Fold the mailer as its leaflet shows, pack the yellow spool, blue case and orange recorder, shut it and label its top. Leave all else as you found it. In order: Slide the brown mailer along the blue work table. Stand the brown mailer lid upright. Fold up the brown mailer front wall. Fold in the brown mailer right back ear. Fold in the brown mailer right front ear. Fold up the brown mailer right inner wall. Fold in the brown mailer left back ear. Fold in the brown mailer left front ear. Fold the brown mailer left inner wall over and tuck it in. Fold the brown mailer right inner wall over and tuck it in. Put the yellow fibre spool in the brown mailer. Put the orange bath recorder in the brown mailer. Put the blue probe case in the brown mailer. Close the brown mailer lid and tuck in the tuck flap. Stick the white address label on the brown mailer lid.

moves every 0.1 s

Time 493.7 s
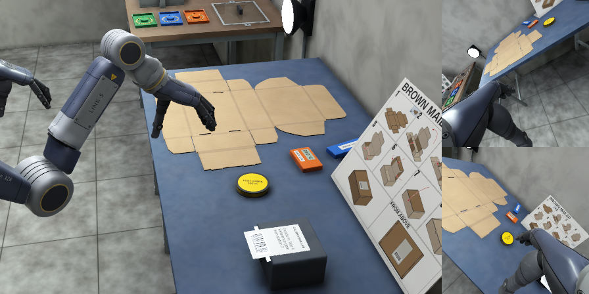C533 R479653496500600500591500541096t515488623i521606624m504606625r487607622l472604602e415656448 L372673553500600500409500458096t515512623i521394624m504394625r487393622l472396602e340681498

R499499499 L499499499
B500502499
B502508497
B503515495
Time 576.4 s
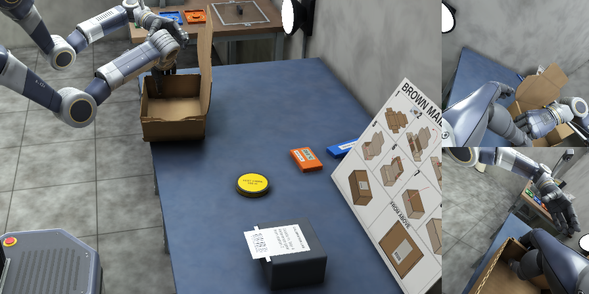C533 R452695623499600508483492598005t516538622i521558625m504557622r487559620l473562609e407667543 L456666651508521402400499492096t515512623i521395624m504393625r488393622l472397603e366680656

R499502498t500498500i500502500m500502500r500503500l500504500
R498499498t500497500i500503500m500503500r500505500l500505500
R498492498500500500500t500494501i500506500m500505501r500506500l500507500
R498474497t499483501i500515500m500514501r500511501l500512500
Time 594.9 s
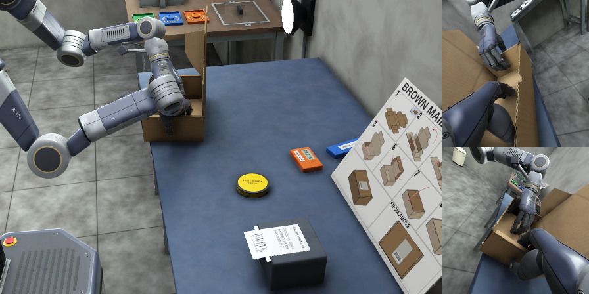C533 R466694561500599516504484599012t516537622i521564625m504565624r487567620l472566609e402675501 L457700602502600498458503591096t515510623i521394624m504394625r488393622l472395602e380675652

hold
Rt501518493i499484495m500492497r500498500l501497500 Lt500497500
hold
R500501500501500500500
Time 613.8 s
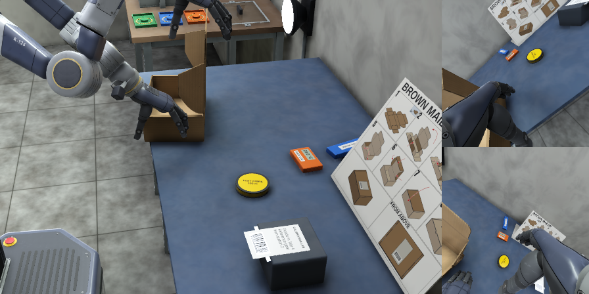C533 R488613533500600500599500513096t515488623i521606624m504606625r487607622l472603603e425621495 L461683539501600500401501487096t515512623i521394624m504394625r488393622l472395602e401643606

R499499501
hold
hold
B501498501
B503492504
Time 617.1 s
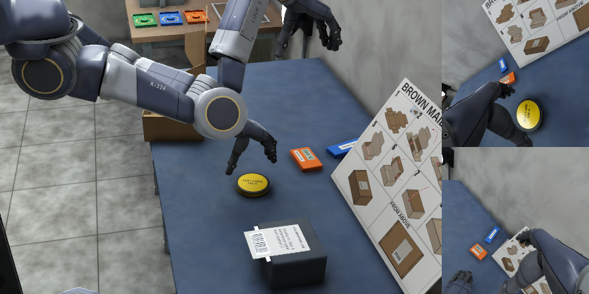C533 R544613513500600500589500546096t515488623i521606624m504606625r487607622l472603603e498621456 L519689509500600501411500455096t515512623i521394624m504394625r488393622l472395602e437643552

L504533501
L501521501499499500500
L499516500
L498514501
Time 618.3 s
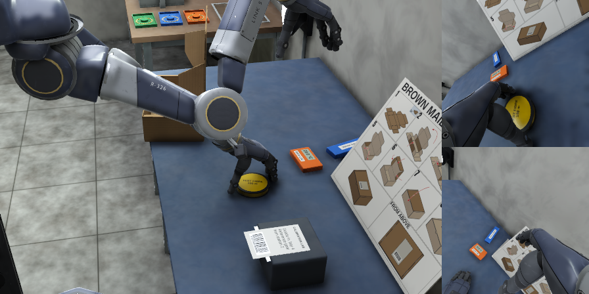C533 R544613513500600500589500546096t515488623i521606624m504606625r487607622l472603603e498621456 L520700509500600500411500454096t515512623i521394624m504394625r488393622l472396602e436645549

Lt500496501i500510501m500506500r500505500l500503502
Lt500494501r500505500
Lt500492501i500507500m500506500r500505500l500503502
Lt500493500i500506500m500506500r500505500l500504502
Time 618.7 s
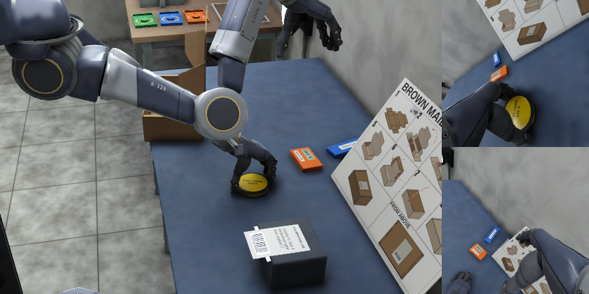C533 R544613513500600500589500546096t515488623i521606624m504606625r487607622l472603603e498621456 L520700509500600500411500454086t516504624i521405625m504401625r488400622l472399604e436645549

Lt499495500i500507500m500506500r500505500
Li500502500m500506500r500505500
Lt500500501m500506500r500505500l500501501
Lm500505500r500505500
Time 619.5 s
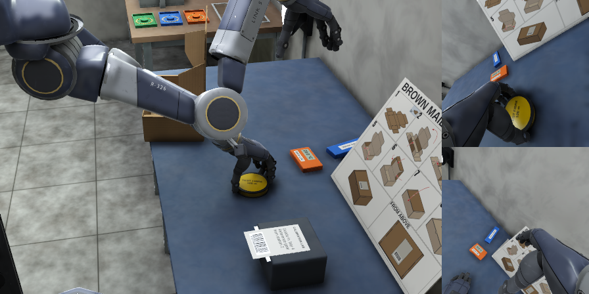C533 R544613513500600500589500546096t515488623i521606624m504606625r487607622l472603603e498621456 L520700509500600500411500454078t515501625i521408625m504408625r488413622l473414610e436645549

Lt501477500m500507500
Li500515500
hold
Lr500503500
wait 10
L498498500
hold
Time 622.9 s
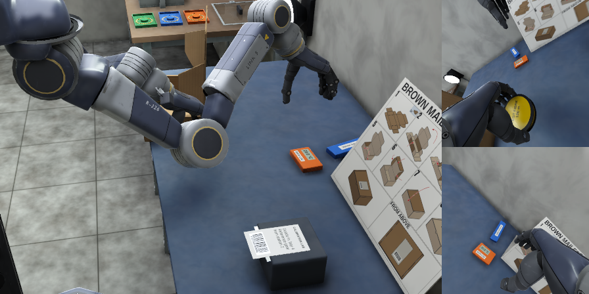C533 R549649524500600500592501538081t515499624i521595625m504596625r487596622l474593608e489638458 L479675520501600499411500454077t514500625i521408625m503408625r488414622l473414610e417658565

R505544514500503499500e490513503 L446498516
R505543513500503499500e491512505 L449498516
R503533510500503500500e493509505 L461499514
R502522507e495505504 L474499512
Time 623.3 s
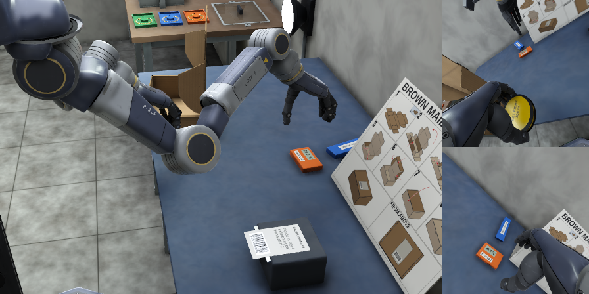C533 R551666529500600499594501534081t515499624i521595625m504596625r487596622l474593608e485643460 L460674527501600499411500454077t514500624i521408625m503408625r488414622l473414610e398666566

R503517505501501499500e496503503 L480499512501501501500
R502517505501501499500 L481500512t502478500r500502500l500498499e458509480
R501517505500501500500 L482500511e444510454
R500514504500501500500 L488497508499500499500e441504429
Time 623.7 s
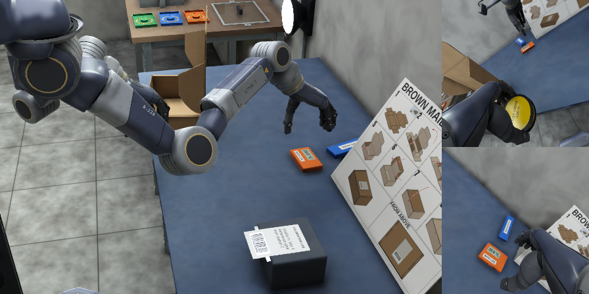C533 R553674531500600500594500533081t515499624i521595625m504596625r487596622l474593608e483645461 L453674531500600499411500454077t514500624i521408625m503408625r487415622l474415610e379670555

R500510503 L494496509e448491416
R501509502500501500500 L494499512501500500500e465486437
R501509503 L494501513e483491472
R501510503500501500500 L495500512501500500500
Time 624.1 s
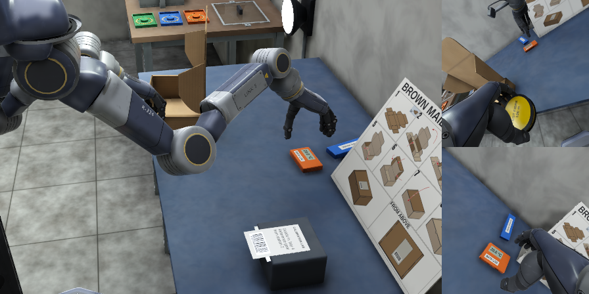C533 R553678532500600500595500532081t515499624i521595625m504596625r487596622l474593608e483645462 L451674536500600500411500454077t515500624i521408625m503408625r487415622l474415610e363666530

R501510504 L495499511
R500509503500501499500 L494499511
R500508502 L494499510
R500508502 L495499512
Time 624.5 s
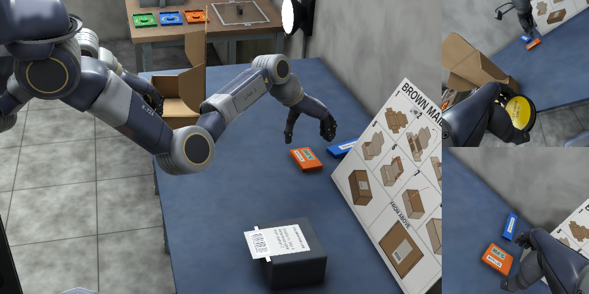C533 R554682534500600500595500531081t515499624i521595625m504596625r487596622l474593608e482646463 L449673541500600500411500454077t515500624i521408625m503408625r487415622l474415610e361665528

R500506502 L498498527
L500497544
L503497553
L505496555
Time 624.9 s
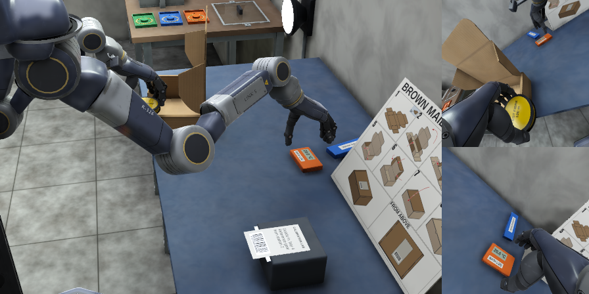C533 R554684534500600500595500531081t515499624i521595625m504596625r487596622l474593608e482646464 L450672560500600500411500454077t515500624i521408625m503408625r487415622l474415610e365667530

L505496554
L505496553
L506496553
L505496551
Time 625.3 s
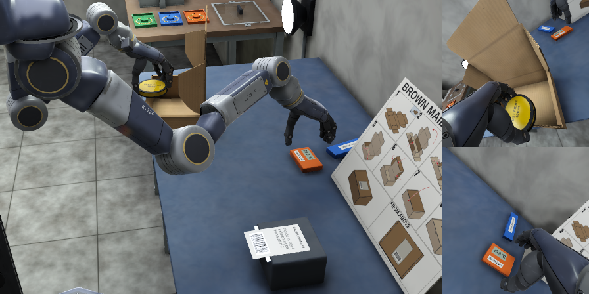C533 R554683534500600500595500531081t515499624i521595625m504596625r487596622l474593608e482646464 L453671584500600500411500454077t515500624i521408625m503408625r487415622l474415610e376670547

L503497533
hold
L499499499
hold
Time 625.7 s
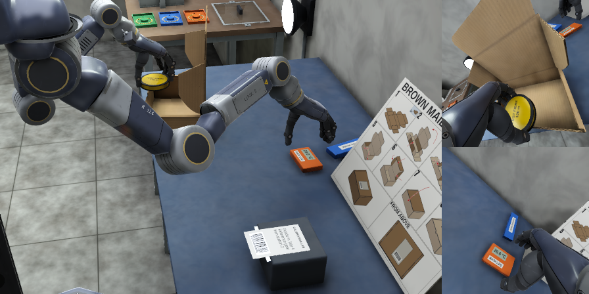C533 R554683534500600500595500531081t515499624i521595625m504596625r487596622l474593608e482646464 L453671590500600500411500454077t515500624i521408625m503408625r487415622l474415610e378670553

hold
hold
R499499500 L500500499
L500501498
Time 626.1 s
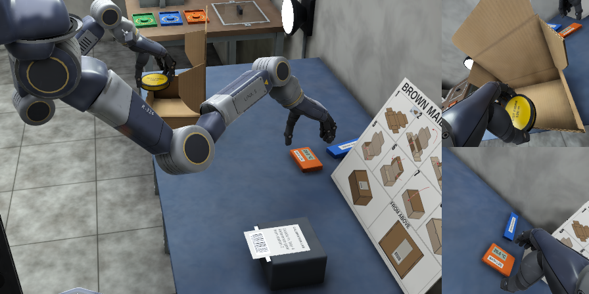C533 R554683534500600500595500531081t515499624i521595625m504596625r487596622l474593608e482646464 L454671589500600500411500454077t515500624i521408625m503408625r487415622l474415610e378670553

hold
hold
hold
R501518506
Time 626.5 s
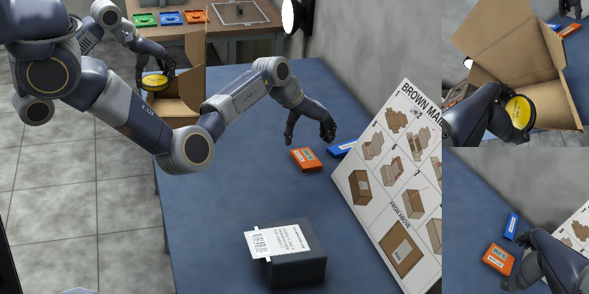C533 R554684534501600500595499531081t515499624i521595625m504596625r487596622l474593608e482646464 L454671589500600500411500454077t515500624i521408625m503408625r487415622l473414610e378670553

R503535512
R502533510
R501521504500500500500 Lt500478500m501507499r501501500
R499516500
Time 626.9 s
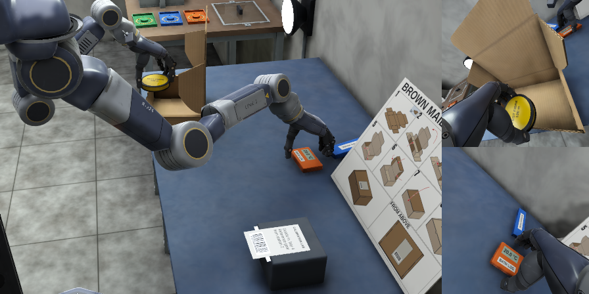C533 R555697538500600500595500531081t515499624i521595625m504596625r487596622l474593608e481646468 L454671589500600500411500454077t515501624i521408625m504408625r488415622l473414610e378670553

R499514499
R499508499
R499502500
R499499500
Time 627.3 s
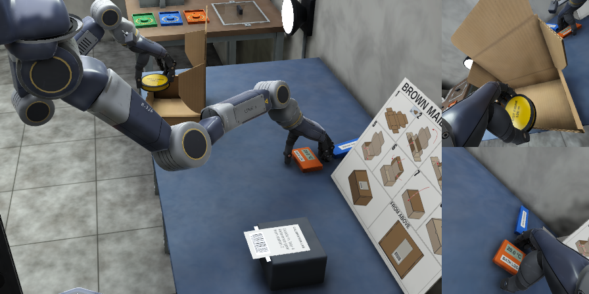C533 R555700538500600500595500531081t515499624i521595625m504596625r487596622l474593608e480647468 L454671589500600500411500454077t514501624i521408625m504408625r488414622l473414610e378670553

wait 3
R499499499
hold
R499499499
hold
hold
R499499499t500507500i500495500m500495500r500495500l499494502
hold
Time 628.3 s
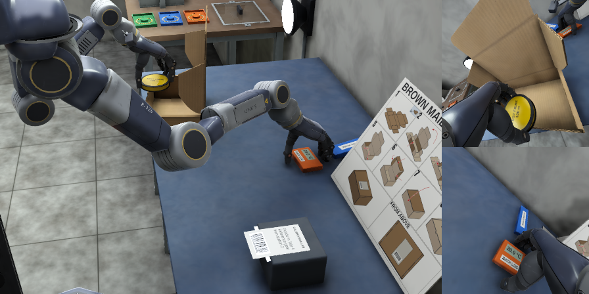C533 R555700538500600500595500531081t515499624i521595625m504595625r487596622l474593608e480647468 L454671589500600500411500454077t514501624i521408625m504408625r488414622l473413610e378670553

Rt500507500i500496500m500495500r500495500l499495501
Rt499506500i500495500m500495500r500495500l499500499
Rt499506500m500495500r500495500l499502499
Rt500505500i500495500m500495500r500495500l499503498
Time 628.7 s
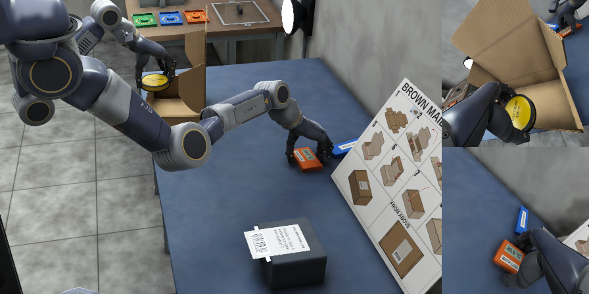C533 R555700538500600500595500531063t515509624i521587625m504587625r487587622l474583611e480647468 L454671589500600500411500454077t514501624i521408625m504408625r488414622l473413610e378670553

Rt500505500i500495500m500495500r500495500l499503498
Rt500505500i500495500m500495500r500495500l499503498
Rt500505500i500495500m500495500r500495500l499508498
Rt500499500i500499500m500495500r500495500
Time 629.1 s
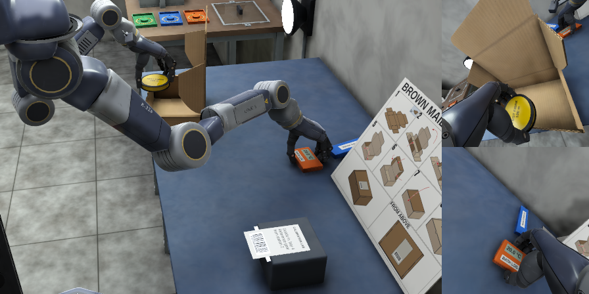C533 R555700538500600500595500531054t515513624i521582625m504582625r487582622l473584611e480647468 L454671589500600500411500454077t514501624i521408625m504408625r488414622l473413610e378670553

Rt500504500i500499500m500499500r500496500
Rt501513499i500495500m500499500r500499500 Lt501478500m500506500r499501500
Rt501522497i500490499m500497499r500498500l500499500
Rt501522496i500489499m500495499l500499500
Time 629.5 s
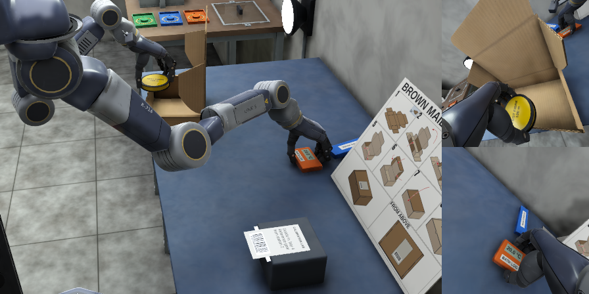C533 R555700538500600500595500531051t516515624i521582626m504581625r487580622l473590609e480647468 L454671589500600500411500454077t514500624i521408625m504408625r487415622l473413610e378670553

Rt500522496i500487498m500493498
Rl500498500
Rm500493499
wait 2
Ri500488499l500499500
hold
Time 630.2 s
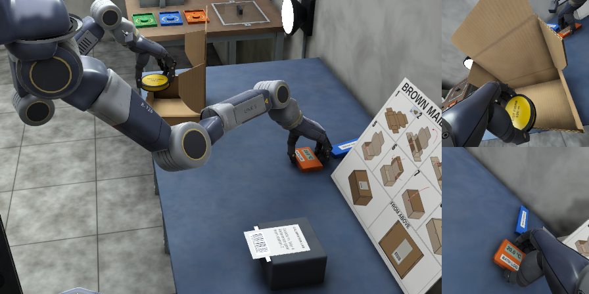C533 R555700538500600500595500531051t515515624i521581625m504581625r487580622l473585609e480647468 L454671589500600500411500454077t515500624i521408625m504408625r487415622l473413610e378670553

hold
Rl500499500
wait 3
R499488499l500499500
R499476499
R499468500
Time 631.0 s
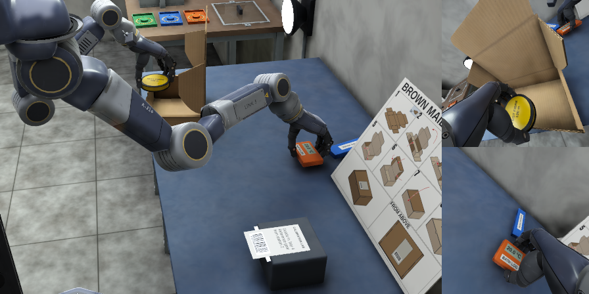C533 R555694538500600500595500531051t515515624i521581625m504581625r487580622l473584609e481647467 L454671589500600500411500454077t515500624i521408625m504408625r487415622l473413610e378670553

R499465500e509491497
R499461499t500522496l500499500
R497461496
R484471483500498500500
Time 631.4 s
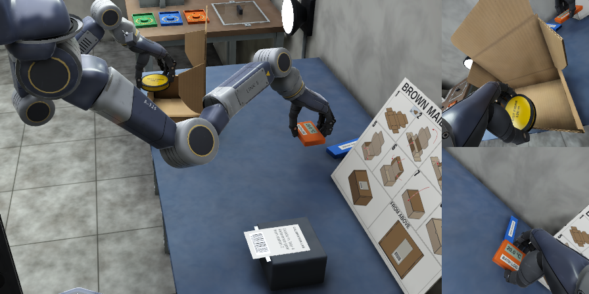C533 R554678537500600500595500531051t515515624i521581625m504581625r487580622l473583609e484644466 L454671589500600500411500454077t515500624i521408625m504408625r487415622l473413610e378670553

R470485467500497500500
R463493459500496500500
R462493459500496501500
R463493459500497501500e471521472
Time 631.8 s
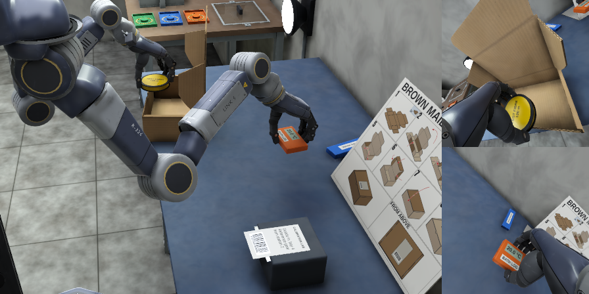C533 R539674520500600500593499536051t515515624i521581625m504581625r487580622l473583609e474654453 L454671589500600500411500454077t515500624i521408625m504408625r487415622l473413610e378670553

R463494460499497501500e469519474
R463494460499496501500
R462493460500496500500
R462493459500496500500
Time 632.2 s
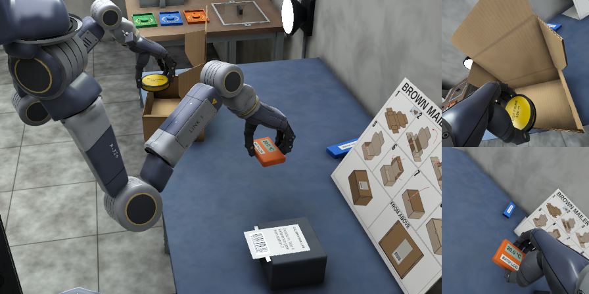C533 R523671502501600501591499541051t515515624i521581625m504581625r487580622l473583609e458663444 L454671589500600500411500454077t515500624i521408625m504408625r487415622l473413610e378670553

R463494459499496501500 Lr501501500
R463494460499496501500
R465494463499497501500
R478496477
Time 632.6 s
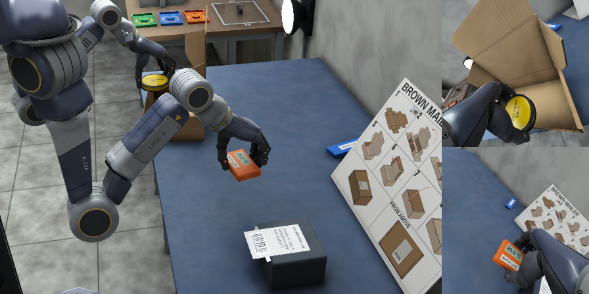C533 R509668486500600500589500545051t515515624i521581625m504581625r487580622l473583609e438669445 L454671589500600500411500454077t515500624i521408625m504408625r488414622l473413610e378670553

R492498492500499500500
hold
hold
hold
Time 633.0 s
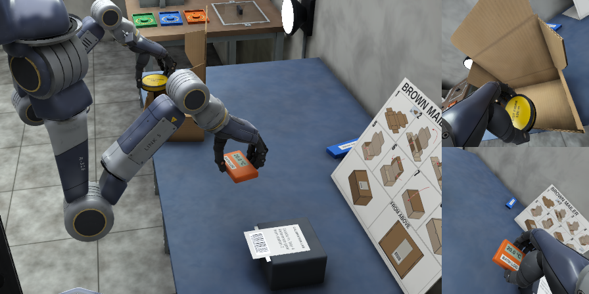C533 R508668485500600500589500546051t515515624i521581625m504581625r487580622l473583609e436669446 L454671589500600500411500454077t515500624i521408625m504408625r488414622l473413610e378670553

Rt499522496r501496499l499499500
R498500499
hold
R499500500l500499500
R499500500
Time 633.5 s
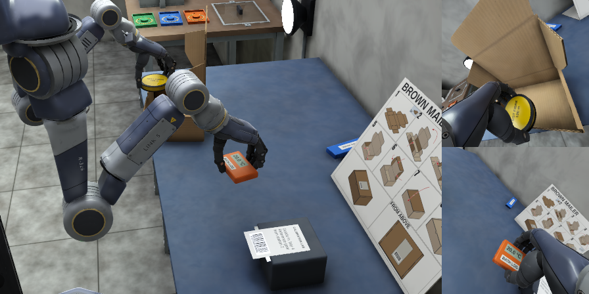C533 R508668485500600500589500546051t514515624i521581625m504581625r488580622l472582609e436669446 L454671589500600500411500454077t515500624i521408625m504408625r488414622l473413610e378670553

hold
hold
B500502499
B499508495
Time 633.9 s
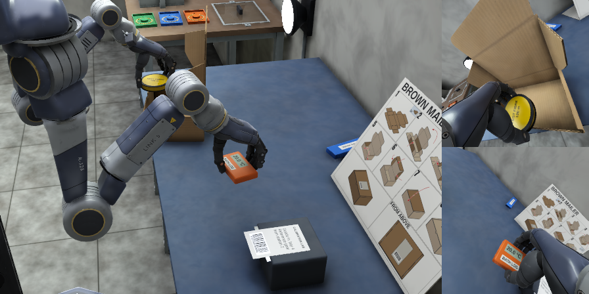C533 R508669485500600500589500545051t514515624i521581625m504581625r488580622l472581609e435669446 L454671589500600500411500455077t515500624i521408625m504408625r488414622l473413610e378670553

B497518489
B496528483
B495536478
B494544473
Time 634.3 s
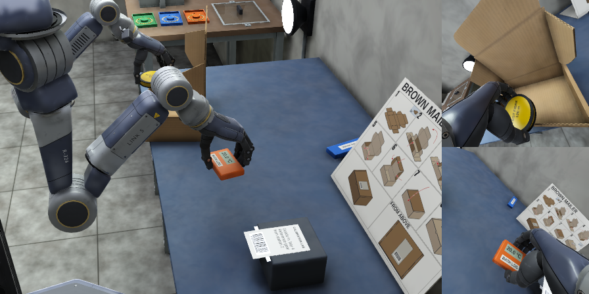C533 R500669489500600500591500540051t514515624i521581625m504581625r488581622l472581609e427669453 L451671596500600500409500460077t515500624i521408625m504408625r488414622l473413610e374670562

B493551469
B493557465
B493561462
Rt501522496i499488499m501493499r500497500l500499500 B493565460
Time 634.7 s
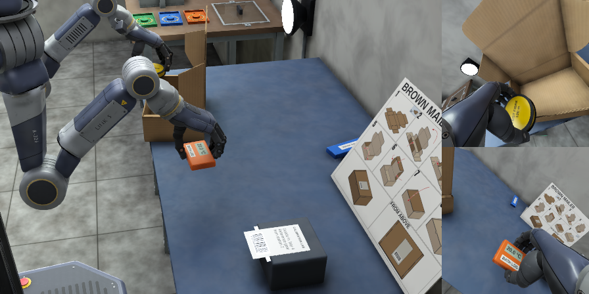C533 R485669498500600500595500530051t514515624i521581625m504581625r488581622l472581609e409669469 L449671610500600500405500470077t515500624i521408625m504408625r488414622l473413610e368670584

B492567458
B492568457
B492568458
Rl500498500 B492567459
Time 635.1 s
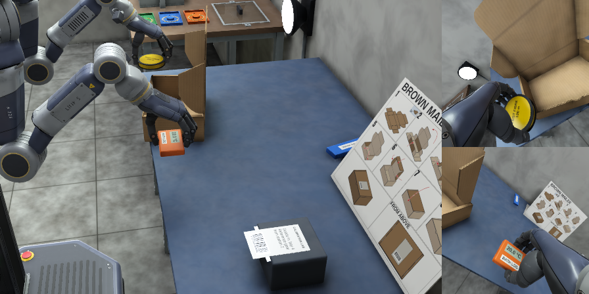C533 R469669511500600500598500518051t514515624i520581626m505581625r488581622l472580609e390669492 L447671626500600500402500482077t515500624i521408625m504408625r488414622l473413610e364670611

B492564461
B493559463
B494554467
B494547471
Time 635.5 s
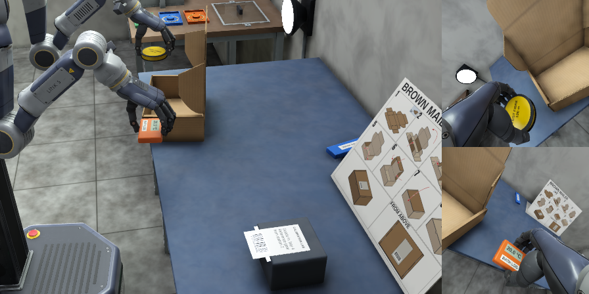C533 R457668524500600500600500507051t514515624i520581626m505581625r488581622l472579609e376669514 L448671641500600500400500493077t515500624i521408625m504408625r488414622l473413610e364670635

Rt502522496l500498500 B494540475
B495532480
B497523485
B498514491
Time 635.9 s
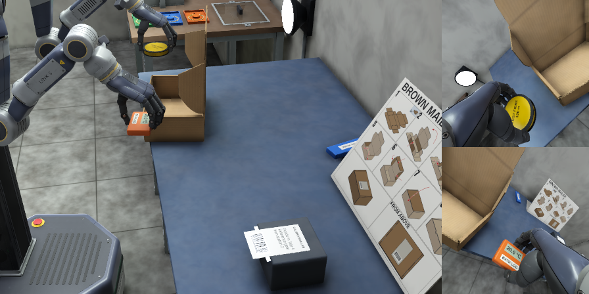C533 R451668531501600500600499501051t515515624i520581626m505581625r488580622l472577609e369669526 L448671648500600499400500499077t515500624i521408625m504408625r488414622l473413610e364670648

L500499497
hold
hold
hold
